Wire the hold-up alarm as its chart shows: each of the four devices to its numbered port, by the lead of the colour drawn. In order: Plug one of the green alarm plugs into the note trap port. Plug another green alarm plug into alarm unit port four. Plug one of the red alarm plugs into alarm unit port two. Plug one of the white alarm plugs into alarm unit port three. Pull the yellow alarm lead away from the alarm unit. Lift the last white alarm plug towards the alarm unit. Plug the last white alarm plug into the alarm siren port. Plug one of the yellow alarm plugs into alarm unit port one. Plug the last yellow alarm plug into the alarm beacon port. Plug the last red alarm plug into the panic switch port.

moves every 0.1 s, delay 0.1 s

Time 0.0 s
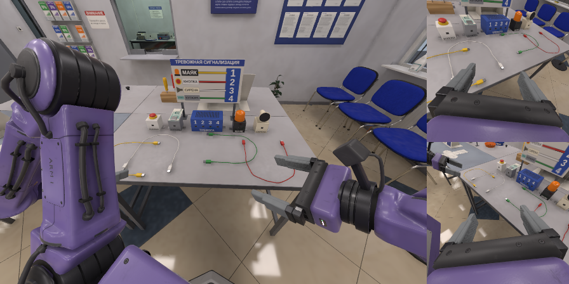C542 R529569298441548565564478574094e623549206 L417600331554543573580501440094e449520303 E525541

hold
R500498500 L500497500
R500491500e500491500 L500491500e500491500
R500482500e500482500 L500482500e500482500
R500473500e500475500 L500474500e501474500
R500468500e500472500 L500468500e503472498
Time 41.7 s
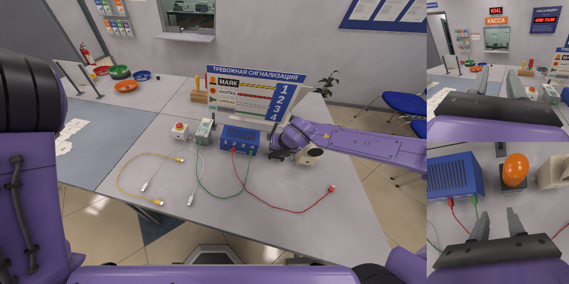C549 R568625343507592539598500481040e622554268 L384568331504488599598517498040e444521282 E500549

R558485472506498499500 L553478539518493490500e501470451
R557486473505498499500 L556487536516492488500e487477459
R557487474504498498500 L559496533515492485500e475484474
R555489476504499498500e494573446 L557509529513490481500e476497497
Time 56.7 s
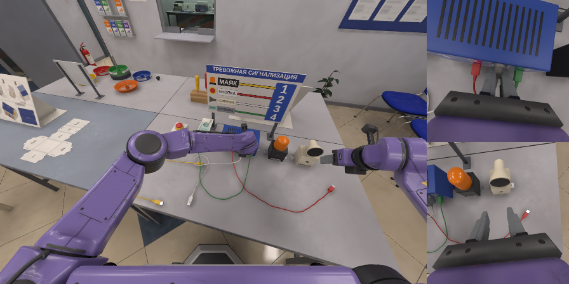C549 R608615325507587549599501485040e629599224 L537650365513586549597500474015e457575306 E500549

hold
L500500500500500500500
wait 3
L500500500500500500517
hold
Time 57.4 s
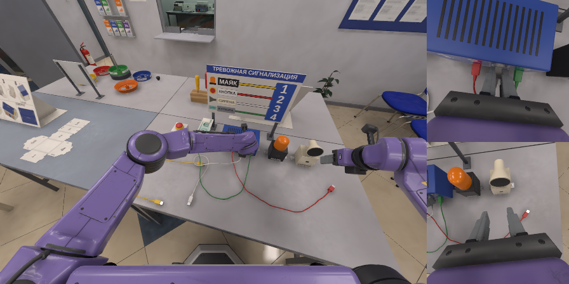C549 R608615325507587549599501485040e629599224 L537650365513586549597500474015e457575306 E500549

hold
hold
L499498498
L498492494
L493483488499502500500
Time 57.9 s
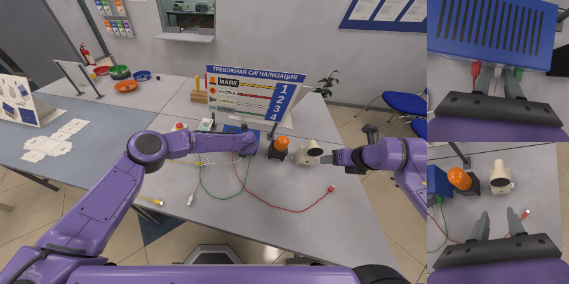C549 R608615325507587549599501485040e629598224 L537650364513586549597500474032e457575306 E500549

L484470480498508500500
L471463477497515501500
L456466479496522502500
L444476484495527503500
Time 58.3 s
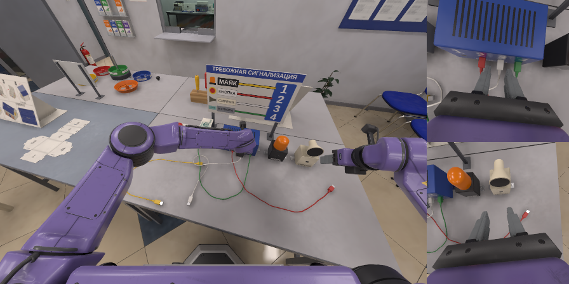C549 R608615325507587549599501485040e628599223 L532642359516587547594500467032e447568307 E500549

L438488491494531503500
L436496495494534504500
L436501497494535504500
L436502497495535505500
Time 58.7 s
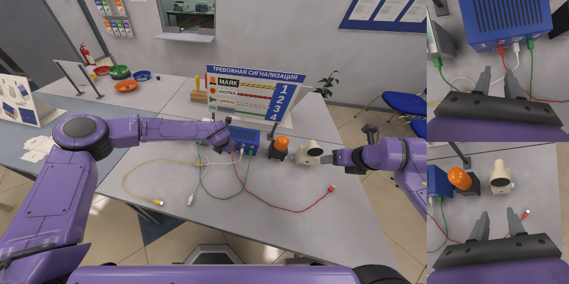C549 R608615325507587550599501485040e629599224 L513635355527590534578501437032e423563306 E500549

L436503497495535505500
L435503497496535506500
L433503498496535506500
L432503498497534506500
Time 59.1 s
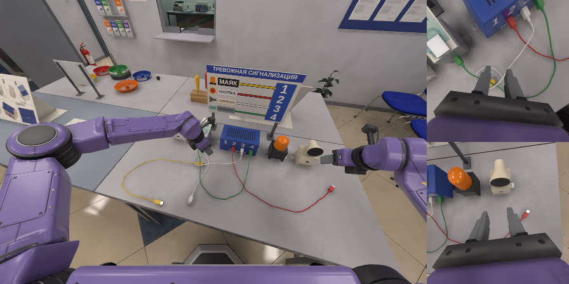C549 R608615325507587550599501485040e629599224 L491636354532593517546501411032e405564300 E500549

L431506498498533506500
L435512498498530506500
L446521499499526505500
L461527499499519504500
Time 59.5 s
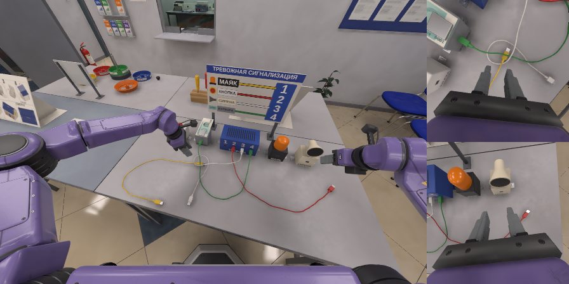C549 R608615325507587550599501485040e629599224 L466639354529596502505501400032e394566293 E500549

L480526500500511503500
L493520499500505502500
hold
hold
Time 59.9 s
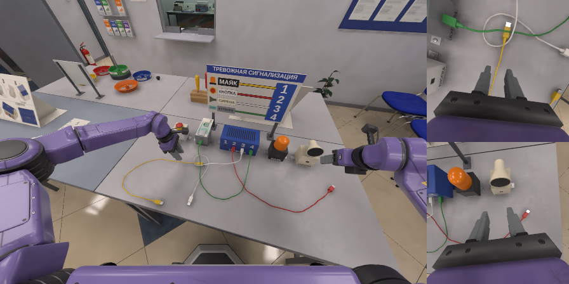C549 R608615325507587549599500485040e629598223 L459647353526597498492500400032e393568293 E500549

L500501500
hold
hold
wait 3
L501500501
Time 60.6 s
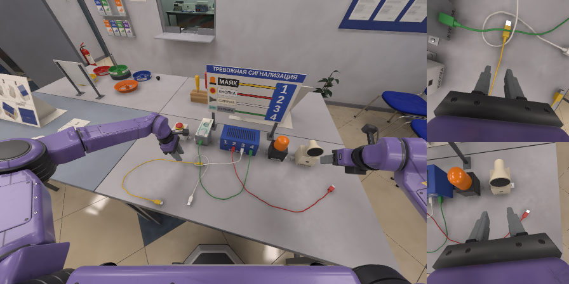C549 R608615325507587549599501485040e629598224 L459647353526597498492500400032e393568293 E500549

hold
hold
hold
L502501499500501500490
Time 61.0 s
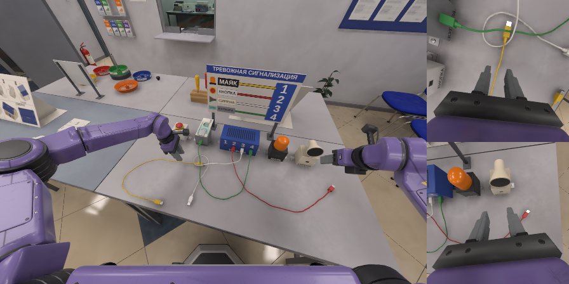C549 R608615325507587549599500485040e629598224 L459648354526597498492500400032e394568293 E500549

L504504498
L508509497500503500500
L511514496500505500500
L512518496500506500500
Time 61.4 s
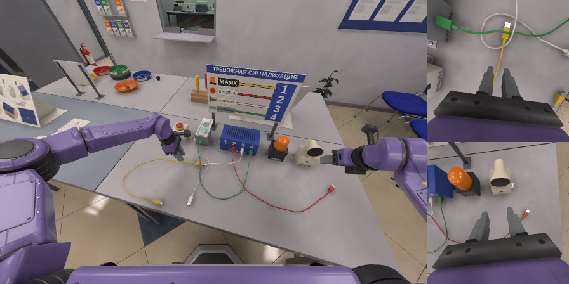C549 R608615325507587549599500485040e629599224 L461649353526597497489500401022e394569294 E500549

L511520496500506500500
L507521498
L504519499500502500500
L501515499
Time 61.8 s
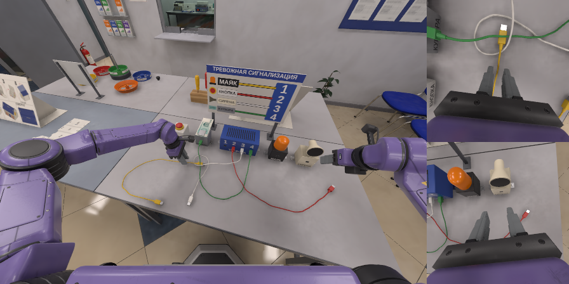C549 R608615325507587549599500485040e629598224 L464657352525597496483500401022e398573297 E500549

L500509500
L500505500
hold
hold
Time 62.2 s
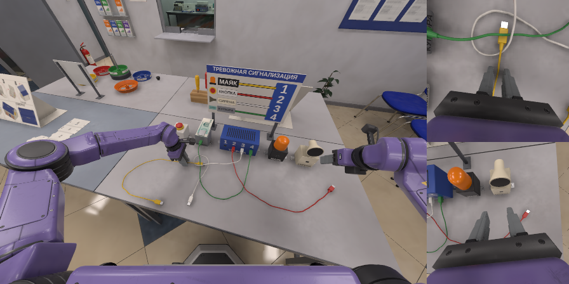C549 R608615325507587549599500485040e629598224 L464660352525597496483500401022e398574297 E500549

L500500500500500500478
hold
hold
hold
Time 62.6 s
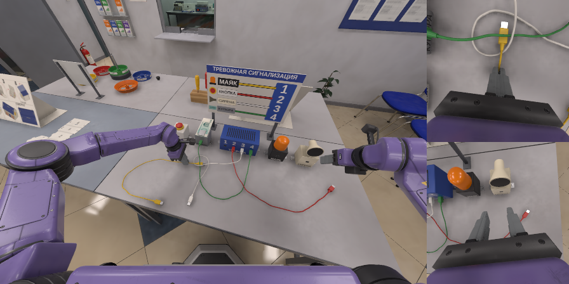C549 R608615325507587549599500485040e629598224 L464660352525597496483500401002e398574297 E500549

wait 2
L500495500
L498490500
L489484502
L478482503500501500500
L467485505
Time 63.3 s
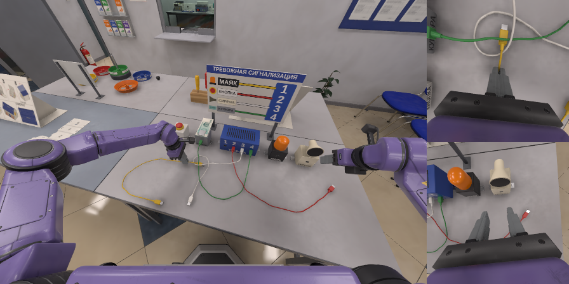C549 R608615325507587549599501485040e629598223 L463657352525597496483500401002e397573296 E500549

L462492506
L459497507
L458499508
L458500508500501500500
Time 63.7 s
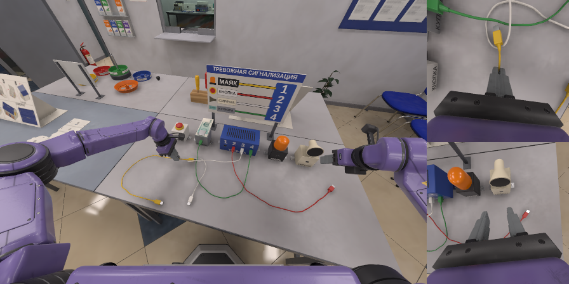C549 R608615325507587549599501485040e629599224 L452653354526597495482500402002e392571292 E500549

L460503507
L465509506
L474515504
L485516502
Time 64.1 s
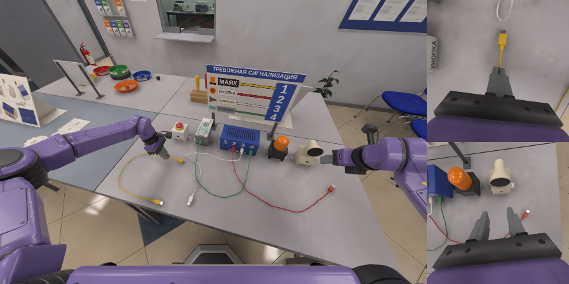C549 R608615325507587550599501485040e629599224 L438654357526597495481500402002e388572289 E500549

L493514501500500500523
hold
L500504500
hold
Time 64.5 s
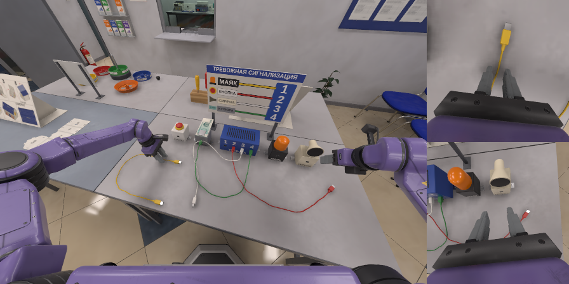C549 R608615325507587549599501485040e629599223 L434659357526596495481500402025e388574289 E500549

L500500500
L499495500
L497489501
L494477501
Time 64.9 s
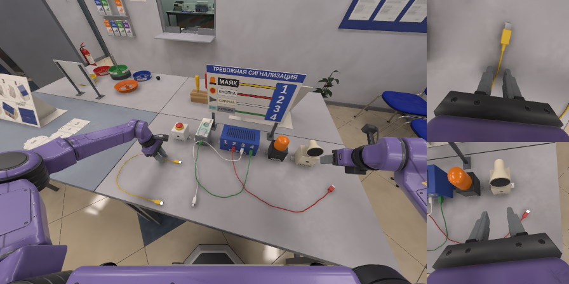C549 R608615325507587549599500485040e629599223 L434659357526597495481500402025e388574289 E500549

L492468502
L491464501
L491466501
L493474501
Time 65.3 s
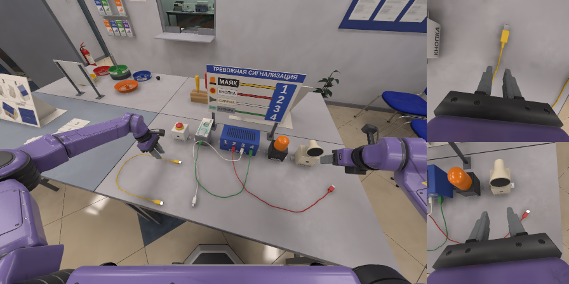C549 R608615325507587549599500485040e629599224 L431650358526597495481500402025e386570287 E500549

L495483501
L498492501
L499496501
hold
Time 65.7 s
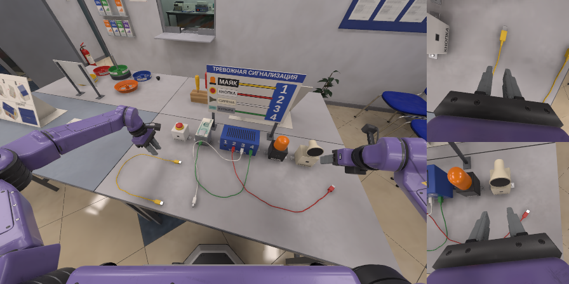C549 R608615325507587549599500485040e629598224 L430643358526597495481500402025e385567286 E500549

hold
hold
L500493498500500500515
L502487494500501501500
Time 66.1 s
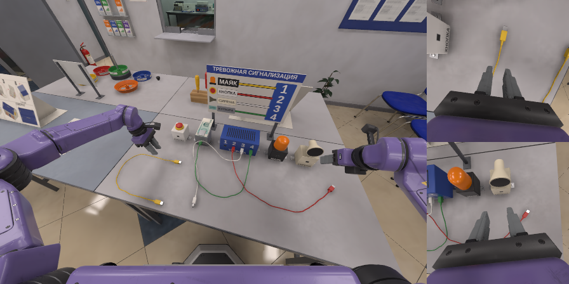C549 R608615325507587549599500485040e629598224 L430642358526597495481500402026e385567286 E500549

L513483480500508502500
L526484464501516503500
L536490454501524504500
L538495451502530505500
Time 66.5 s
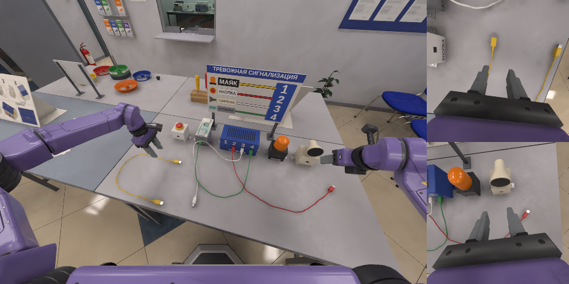C549 R608615325507587549599500485040e629598223 L435637351523597493470500404040e384564283 E500549

L537500453502533505500
L536502456503535505500
L534503459503535504500
L533503460504535504500
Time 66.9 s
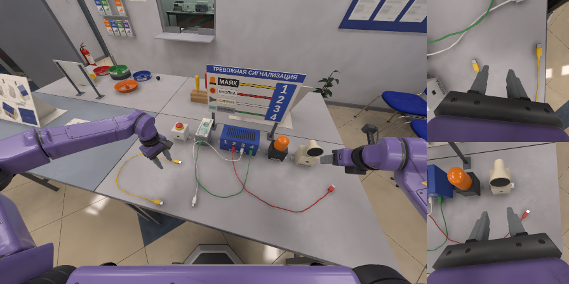C549 R608615325507587549599500485040e629598224 L449637333512599490432500426040e384560282 E500549

L533503461504534504500
L533502461504534503500
L534502461505535503500
L534502460505535502500
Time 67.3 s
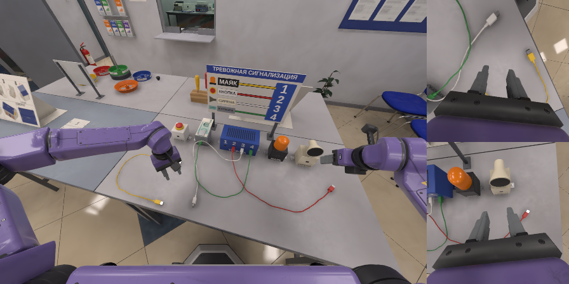C549 R608615325507587549599500485040e629598224 L459638321505600491411500455040e387558285 E500549

L536504459505534502500
L537507458505533501500e523496518
L536513460505530500500
L531518465504525499500
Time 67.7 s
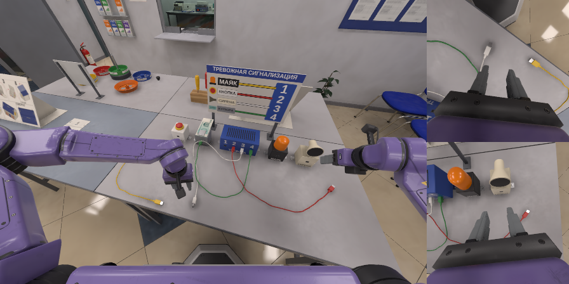C549 R608615325507587549599500485040e629598224 L471639307499600497400499494040e394555290 E500549

L521519477502516499500
L511518487501508499500
hold
L501506499
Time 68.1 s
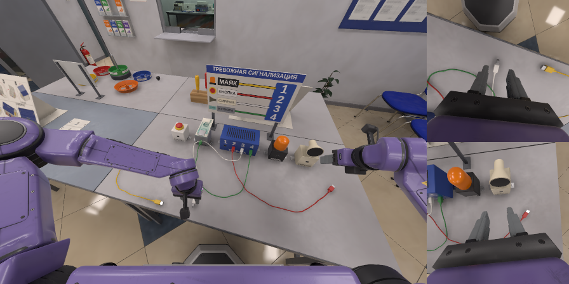C549 R608615325507587549599500485040e629598224 L478646299500600500401500513040e401556296 E500549

hold
hold
hold
L499508496500501500488
L499517492500502500500
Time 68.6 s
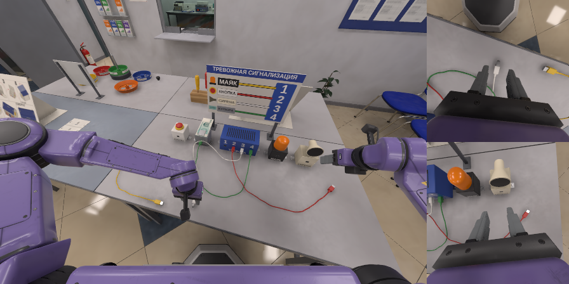C549 R608615325507587549599501485040e629599224 L478647299500600500401500513040e402557296 E500549

L498523490500503500500
L499523492500503500500
L499520495500503500500
L500518498
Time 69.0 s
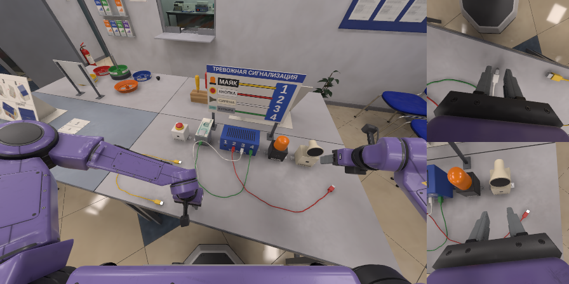C549 R608615325507587549599501485040e629599224 L478654297500600500401500516028e403560298 E500549

L500516499
L500515500
L500510499
L500505500
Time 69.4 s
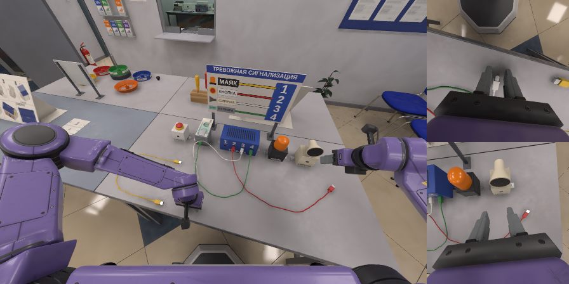C549 R608615325507587549599500485040e629599224 L478660296500600500402500517028e405563299 E500549

hold
L500500500500500500472
hold
hold
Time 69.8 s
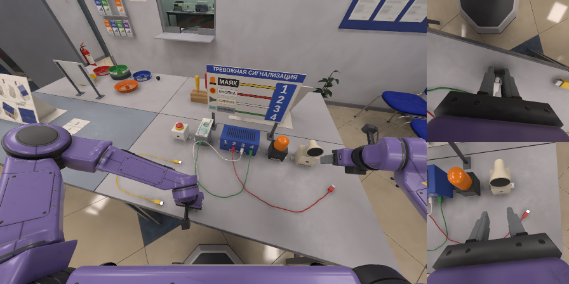C549 R608615325507587549599500485040e629599224 L478660296500600500402500517008e405563300 E500549

hold
hold
hold
R495500501500504498492 L500493500
R489501503499509497500 L502484501500499499500
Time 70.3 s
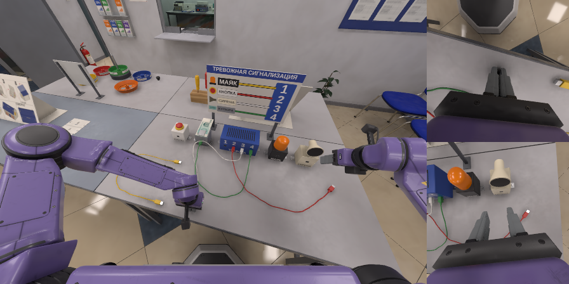C549 R608615325507587549599500485037e629599224 L478660296500600500402500517007e405563300 E500549

R478501505498518494500 L514471505499495495500
R469502507497526492500 L529464511499491490500
R465502507496531490500 L543467516498485483500
R466502507496534490500 L551475520499482478500
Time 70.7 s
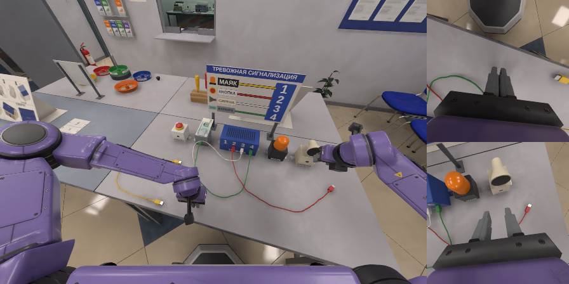C549 R599616327527587542591491459032e633582238 L486649299509600500401509508007e404561299 E500549

R469502506495534490500 L554484522500479475500e496526503
R469501504494535491500 L554488522502478474500
R468501503492534492500 L554490523504478474500
R467501502492534493500 L554491523506478474500
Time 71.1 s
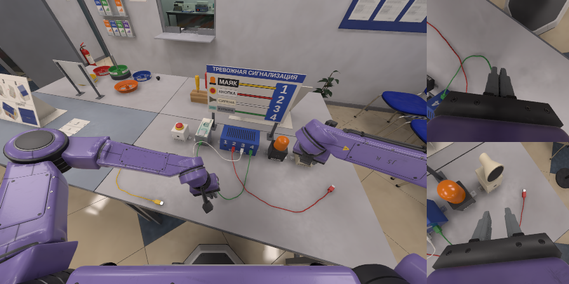C549 R590616328548585523569479431032e628559258 L502645305533594505407533487007e404567299 E500549

R467502502491534494500 L555491525507478474500
R467502502491534495500 L556490525509478475500
R467501501490534497500 L554490524509480478500e523536509
R466501501490533498500 L550491521508484482500e528533509
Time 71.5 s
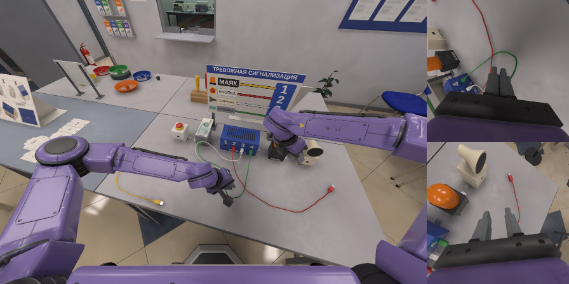C549 R579617329557581492534467412032e611548280 L521642314555580523426559469007e408576302 E500549

R466501501489533499500 L538493517506490488500
R466502501489534500500 L526496511
R464501502489534501500 L514497506
R463501502489534502500 L506499502
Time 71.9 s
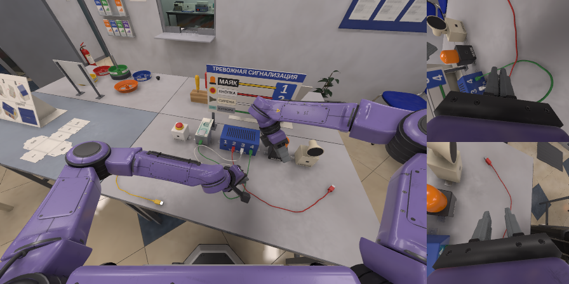C549 R567617330548577459497455411032e596549292 L533639319561571535438570465007e416584305 E500549

R462501503490534503500e473514519
R461501503490534503500e475513516
R460503505491534504500e481518514
R459505506491534506500e489525512
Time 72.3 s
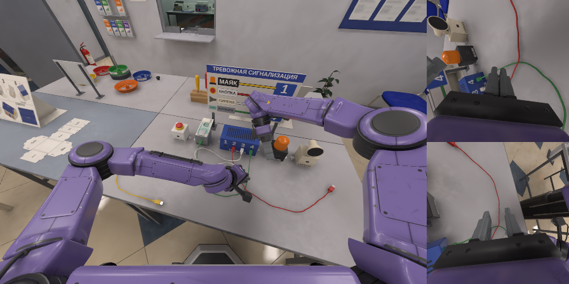C549 R554618331525572435465444425032e586554299 L534639320561571535438571465007e418584305 E500549

R458508508492534507500e497534510
R459512510492534508500
R464518511493532507500
R471523511495528507500
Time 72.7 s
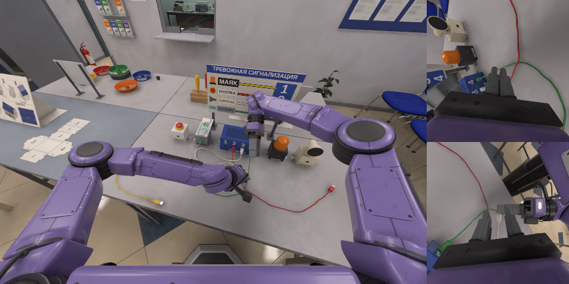C549 R537621334487564424442433453032e584567304 L534639320561571535438571465007e418584305 E500549

R482524509497518505500
R491521506
R498514503500503501500
hold
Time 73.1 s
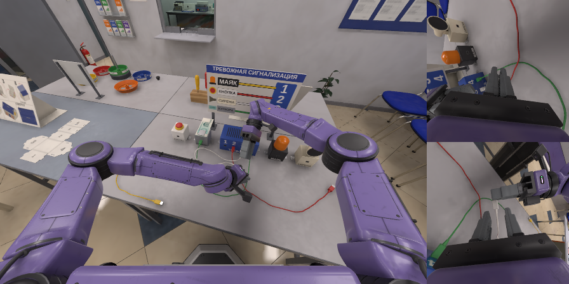C549 R533628337472561426439429465032e584575304 L534639320561571535438571465007e418584305 E500549

hold
hold
R500500500
hold
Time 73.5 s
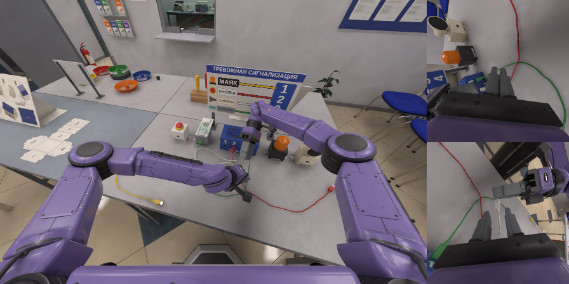C549 R533629337472561426439429465032e584576304 L534639320561571535438571465007e418584305 E500549

R499502498500500500496
R498505494
R496511487500501500500
R494516481
R492518478 L500500500500499500500
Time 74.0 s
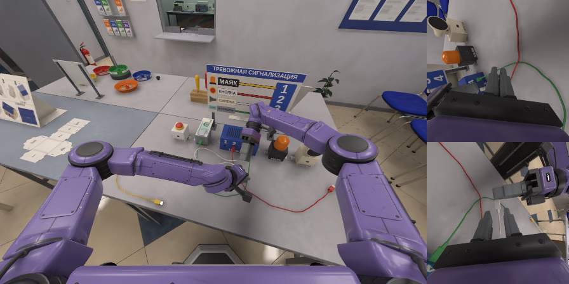C549 R532631334472561426439429465028e587578303 L534639320562571535438571465007e418584305 E500549

R492517478
R493514482
R494510487
R497506492
